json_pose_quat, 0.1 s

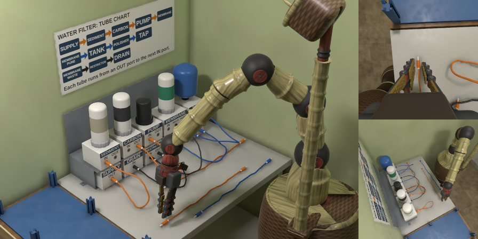R 451 364 72, 2 17 -99, 99 -14 0, 20. Camera -545 1661 1418, 50 -70 -50, -81 -58 0
{"arm": {"position": [0.451, 0.364, 0.072], "rotation": [0.058, -0.751, -0.655, -0.064], "gripper": 0.020}}

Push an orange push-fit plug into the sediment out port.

{"arm": {"position": [0.450, 0.349, 0.045], "rotation": [0.058, -0.748, -0.658, -0.063]}}
